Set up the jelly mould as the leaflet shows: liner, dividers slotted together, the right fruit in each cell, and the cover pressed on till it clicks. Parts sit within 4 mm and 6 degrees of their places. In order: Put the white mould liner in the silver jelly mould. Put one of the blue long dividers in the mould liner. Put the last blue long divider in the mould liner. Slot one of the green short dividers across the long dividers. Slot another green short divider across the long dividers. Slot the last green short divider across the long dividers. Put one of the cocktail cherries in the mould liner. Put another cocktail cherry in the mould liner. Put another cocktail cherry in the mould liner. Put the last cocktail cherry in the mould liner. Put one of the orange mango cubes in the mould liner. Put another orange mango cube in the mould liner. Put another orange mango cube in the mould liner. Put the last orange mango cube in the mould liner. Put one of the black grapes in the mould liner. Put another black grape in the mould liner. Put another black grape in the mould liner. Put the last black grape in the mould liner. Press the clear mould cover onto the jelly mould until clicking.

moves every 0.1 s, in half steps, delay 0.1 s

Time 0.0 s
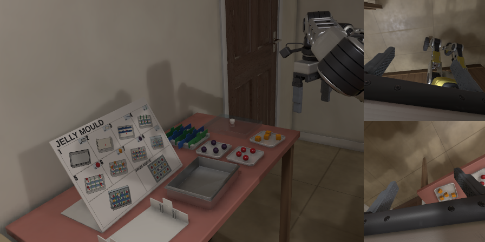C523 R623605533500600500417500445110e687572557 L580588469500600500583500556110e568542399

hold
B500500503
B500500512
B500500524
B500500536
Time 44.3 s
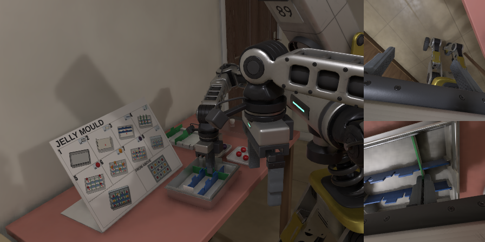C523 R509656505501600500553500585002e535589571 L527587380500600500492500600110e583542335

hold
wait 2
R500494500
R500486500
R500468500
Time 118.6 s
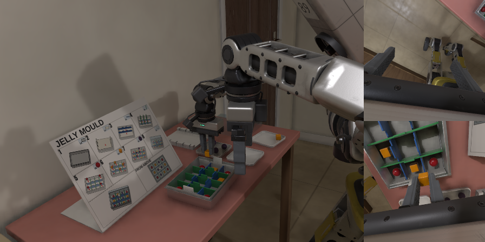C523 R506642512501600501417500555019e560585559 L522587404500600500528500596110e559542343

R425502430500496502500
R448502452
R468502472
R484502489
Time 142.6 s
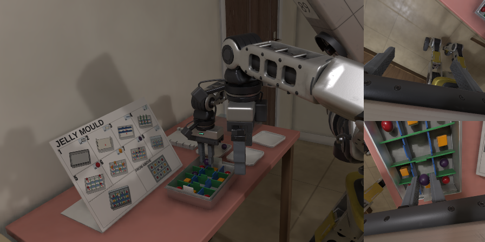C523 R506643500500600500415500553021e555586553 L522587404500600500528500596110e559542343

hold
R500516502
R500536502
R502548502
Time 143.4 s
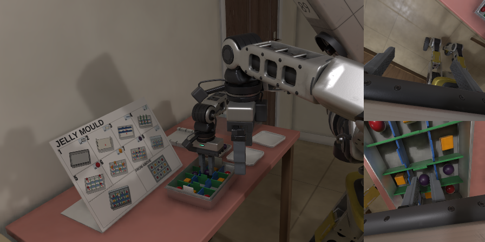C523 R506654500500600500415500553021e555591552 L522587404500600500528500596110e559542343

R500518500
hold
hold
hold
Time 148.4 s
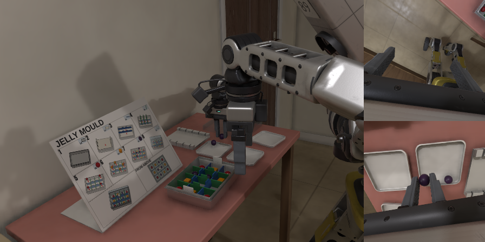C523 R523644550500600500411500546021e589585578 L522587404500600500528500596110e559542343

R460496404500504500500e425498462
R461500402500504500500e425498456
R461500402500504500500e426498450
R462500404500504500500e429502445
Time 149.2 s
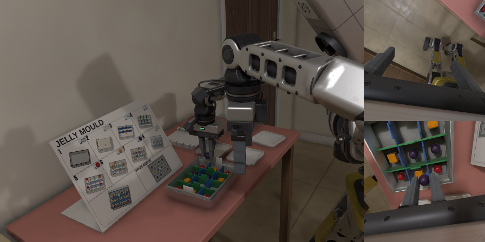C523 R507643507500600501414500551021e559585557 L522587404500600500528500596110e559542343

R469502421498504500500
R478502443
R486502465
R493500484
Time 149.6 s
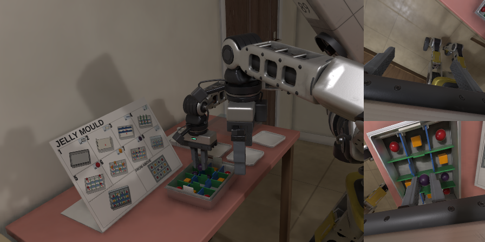C523 R500643490501600500416501554021e549586543 L522587404500600500528500596110e559542343

R499500496500500502500
hold
R500500502
R500502502
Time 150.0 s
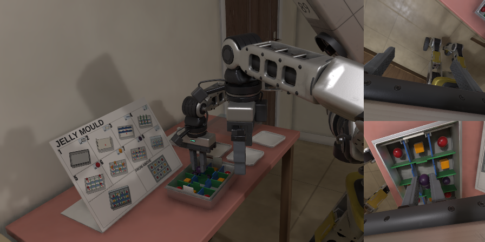C523 R499643488500600500416500554021e548586541 L522587404500600500528500596110e559542343

R500516500500498500500
R500532500
R500546500
R500550500
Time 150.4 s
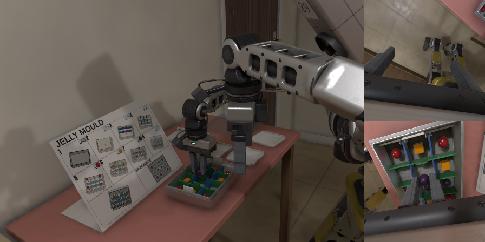C523 R499647489500600500415500553021e548588541 L522587404500600500528500596110e559542343

R500542500
R500532500
R500524500
R500518500
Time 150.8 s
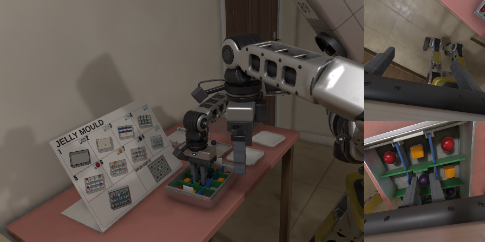C523 R499656489500600500415500553021e549592541 L522587404500600500528500596110e559542343

hold
hold
hold
R500500500500500500504
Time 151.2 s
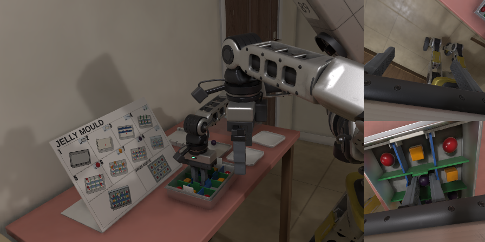C523 R499658488500600500415500553021e549594540 L522587404500600500528500596110e559542343

hold
hold
hold
R500494500
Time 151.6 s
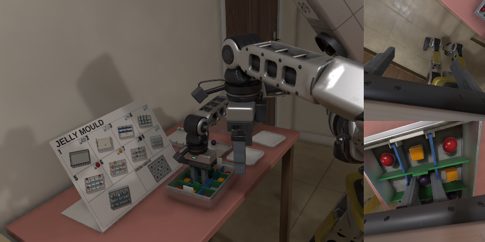C523 R499658489500600500415500553025e549594540 L522587404500600500528500596110e559542343

R500482500
R500462500
R500440500
R506436523500500500509
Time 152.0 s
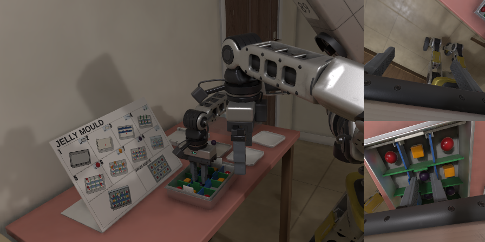C523 R499652488500600500415500553025e549592541 L522587404500600500528500596110e559542343

R513450563500498500500
R520472593500496500500
R524490606500496498500
R525498608500496498500
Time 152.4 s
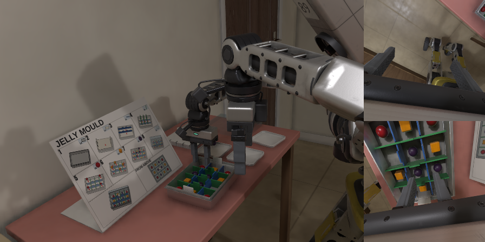C523 R502643503499600500414499551034e554586551 L522587404500600500528500596110e559542343

R525500608500496500500
R523500608500496500500
R523500608
R525500608500496498500
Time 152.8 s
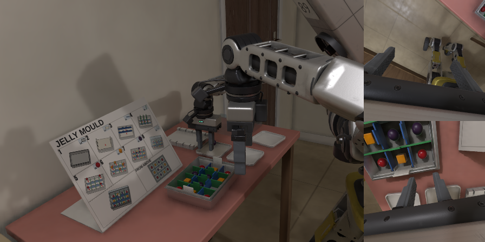C523 R507643527499600500413500549034e567586565 L522587404500600500528500596110e559542343

R525500608
R523502610502496500500
R523502610502496500500
R523510602500496498500e547492523
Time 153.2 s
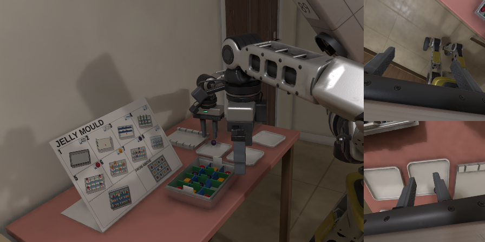C523 R513643551499600500411499546034e580585574 L522587404500600500528500596110e559542343

R520524591
R514532570500498500500
R510534536
R504524513
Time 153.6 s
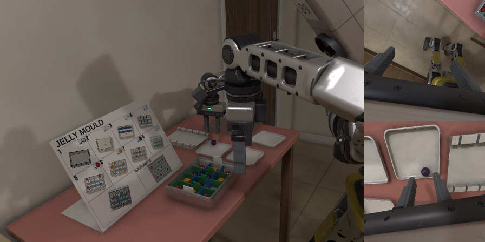C523 R517648568500600500410500544034e587585578 L522587404500600500528500596110e559542343

R500510502502500500500
hold
hold
R500500500
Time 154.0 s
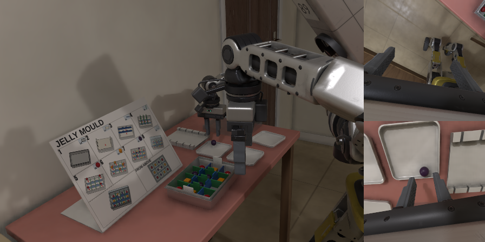C523 R517651569500600500410500544034e588586578 L522587404500600500528500596110e559542343

R500510500
R500526500
R500540500
R500544500
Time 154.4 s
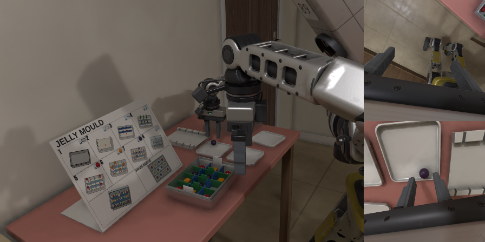C523 R517654569500600500410500544034e588587578 L522587404500600500528500596110e559542343

R500534500
hold
hold
R500500500500500500486
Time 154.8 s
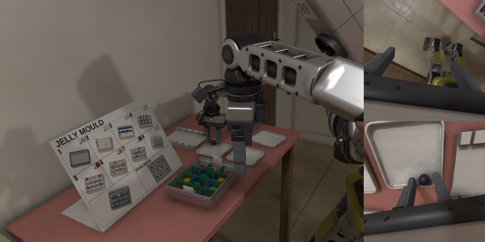C523 R517660569500600500410500544034e587590577 L522587404500600500528500596110e559542343

R500500500
hold
hold
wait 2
R500478500
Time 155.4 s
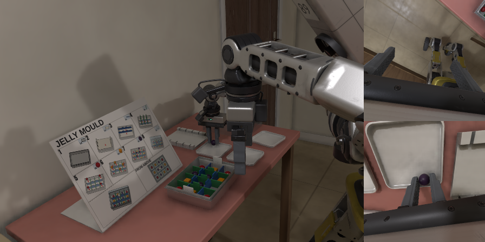C523 R517660569500600500410500544021e587590577 L522587404500600500528500596110e559542343

R501454496
R500434480
R498428457500502500500
R493442428
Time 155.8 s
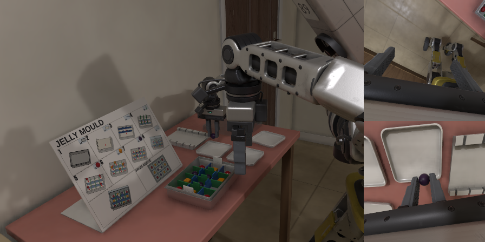C523 R517649566500600500410500545022e588587578 L522587404500600500528500596110e559542343

R492468407500502500500
R492488397498504500500
R492496395498504500500
R492500395500504500500e450498473
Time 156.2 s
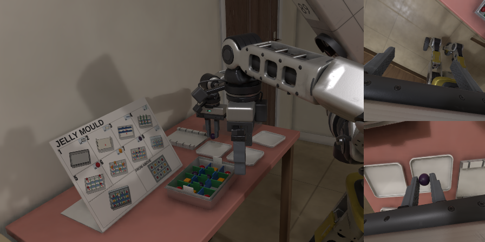C523 R515643546500600500412500547022e583585575 L522587404500600500528500596110e559542343

R492500395500504500500e447498468
R493500393e446502464
R493500393498502500500e444502460
R492498395498504500500
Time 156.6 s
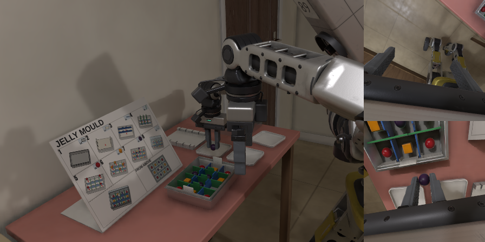C523 R514643522500600500413500549022e571585569 L522587404500600500528500596110e559542343

R492500395500504500500
R492500395500504500500
R492500395
R493500403498502500500
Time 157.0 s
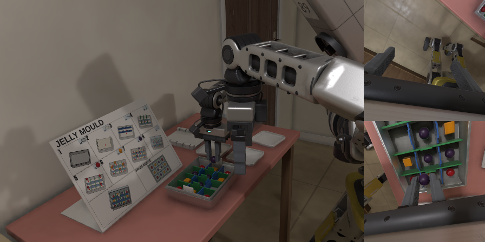C523 R512643499500600500414500551022e559586557 L522587404500600500528500596110e559542343

R493500413500502502500
R495500438500502502500
R496502463
R499502484
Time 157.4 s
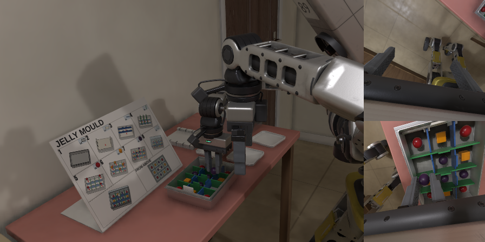C523 R511643483500600500415500552022e550586545 L522587404500600500528500596110e559542343

hold
hold
hold
R498518502
R496536501500502498500
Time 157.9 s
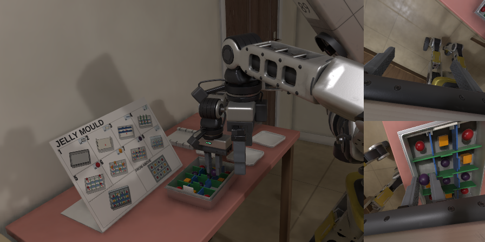C523 R511643482500600500415500552022e549586543 L522587404500600500528500596110e559542343

R496548499
R498550500
R500544500
R500532500
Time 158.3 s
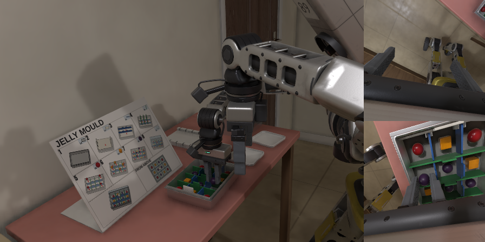C523 R510652482501600500415500553022e549591542 L522587404500600500528500596110e559542343

R500522500
R500516500
R500510500
hold
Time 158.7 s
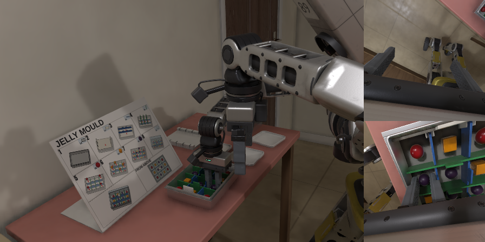C523 R510658482500600500415500553022e549594542 L522587404500600500528500596110e559542343

hold
hold
R500498500500500500504
hold
R500494500
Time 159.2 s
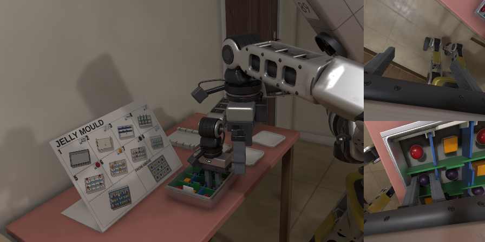C523 R510658482500600500415500553026e549594542 L522587404500600500528500596110e559542343

R500484500
R500462500
R500438502
R506434523500500500519
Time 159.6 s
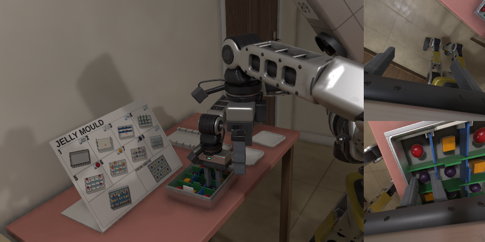C523 R510654482500600500415500553026e549592542 L522587404500600500528500596110e559542343

R517452564
R524474594500502500500
R528490607
R527498608500502500500
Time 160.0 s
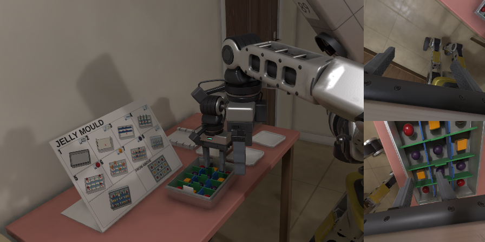C523 R513643494500600500416500554045e555587553 L522587404500600500528500596110e559542343

R527500608
R527500608500502500500
R527500608500504498500
R527502608
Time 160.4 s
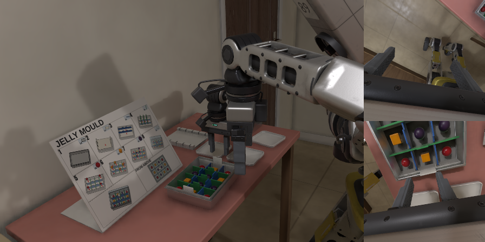C523 R519643518499600500416500555045e571586568 L522587404500600500528500596110e559542343

R530502607500502500500
R530502607500502500500e577486536
R527500608e568490526
R525500608500502500500e567492522
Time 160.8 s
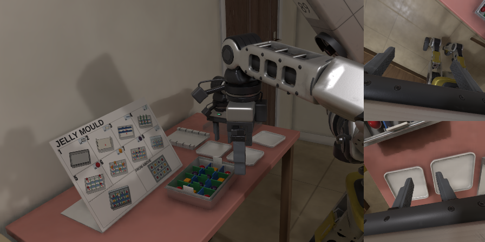C523 R525643541500600499417500556045e588584578 L522587404500600500528500596110e559542343

R527502608
R527500608502502500500
R527500608502504500500
R527500608
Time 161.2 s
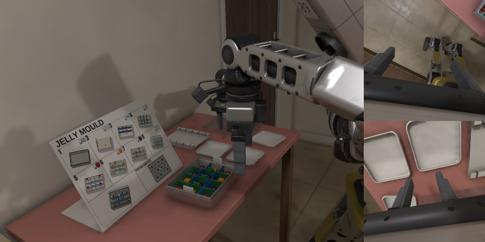C523 R531643565500600499418500557045e602583582 L522587404500600500528500596110e559542343

R527500608500502500500
R529502609
R529502609500502500500
R526504604
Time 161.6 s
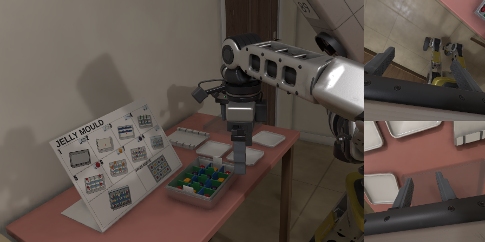C523 R537644589499600499419500559045e609583583 L522587404500600500528500596110e559542343

R523512598502502500500
R519518575
R510522545
R503518519
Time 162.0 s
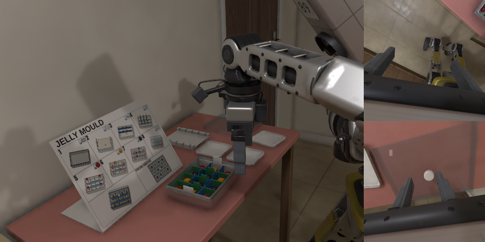C523 R543646609499600499420500560045e610584583 L522587404500600500528500596110e559542343

R501510506
hold
hold
hold
R494516497500500498500
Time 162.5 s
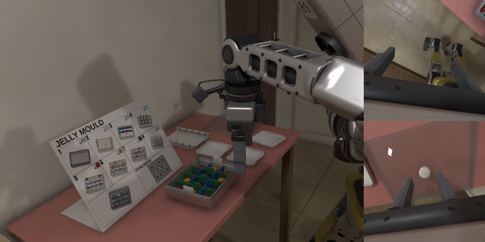C523 R543648612499600500420500560045e609585583 L522587404500600500528500596110e559542343

R493530495
R495538495
R498534498
R500520500
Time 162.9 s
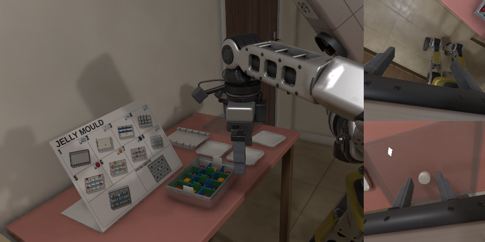C523 R542654611500600500420500560045e607586582 L522587404500600500528500596110e559542343

hold
hold
R500500500502500500460
R500500500502500500460
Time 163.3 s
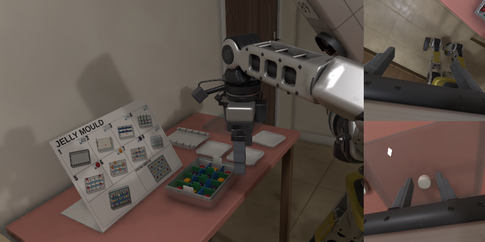C523 R542656611500600500420500560045e607587582 L522587404500600500528500596110e559542343

R500500500500500500473
hold
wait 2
R500488500
R500472500
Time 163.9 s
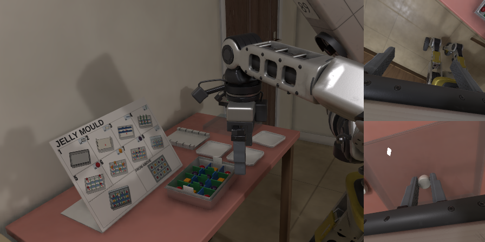C523 R542656611500600500420500560023e607587582 L522587404500600500528500596110e559542343

R500446500
R497426493500502500500
R486422463500514500500e506474503
R475430426500528500500
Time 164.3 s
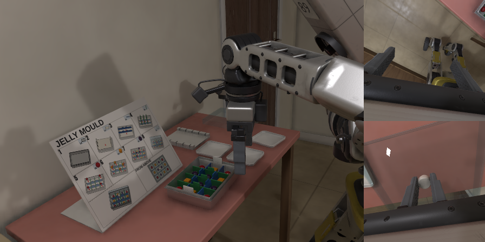C523 R542646611500600500420500561023e608584583 L522587404500600500528500596110e559542343

R465456398500538498500
R460482383500544498500
R457496377498546500500
R457500375498548502500
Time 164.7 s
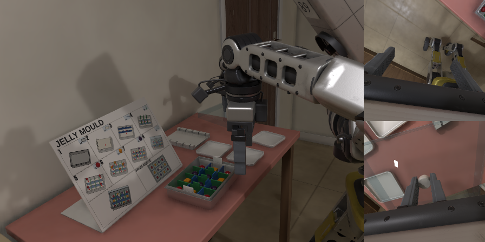C523 R535636591501600501439500579023e606582582 L522587404500600500528500596110e559542343

R457500375500548500500e449498491
R457500377500546500500e439496487
R457500377498546500500e432498482
R459500377498548500500
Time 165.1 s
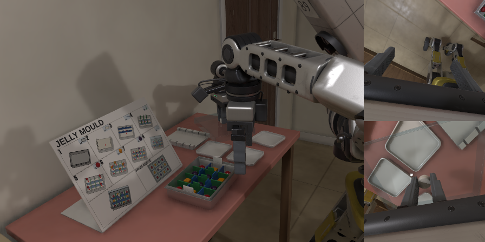C523 R526636564501600501471499596023e596581580 L522587404500600500528500596110e559542343

R459498377500548500500
R457498377500546500500
R457500377500546500500
R459500379500546502500
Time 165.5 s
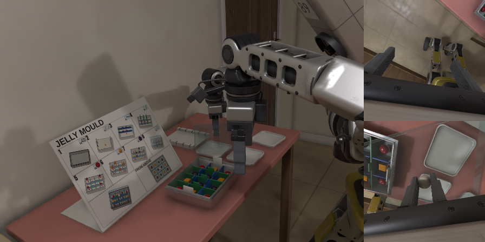C523 R517636537501600500506500600023e578582573 L522587404500600500528500596110e559542343

R459498379500548502500
R459498379500546500500
R462498392500540500500e430494425
R468498409500532502500e447494434
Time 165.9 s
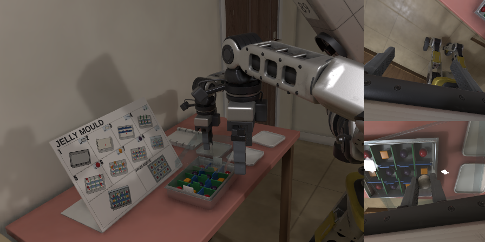C523 R508636510501600500540499592023e560583559 L522587404500600500528500596110e559542343

R477498435498518502500e464496451
R487500461498506500500
R495500485500502500500
R499498496
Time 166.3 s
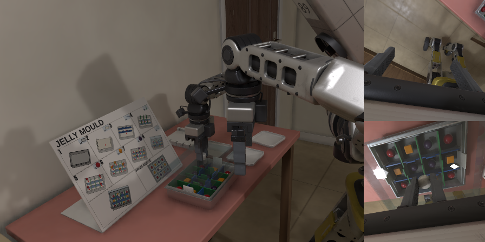C523 R502636495501600500553500585023e551582548 L522588404500600500528500596110e559542343

hold
hold
R499514504496500499500
R501530508494500499500
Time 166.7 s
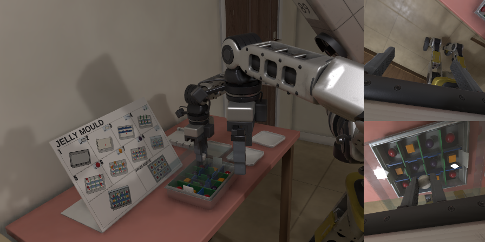C523 R502636494501600500553500584023e551582547 L522587404500600500528500596110e559542343

R501532506494500499500
R500524502
R498514500
hold
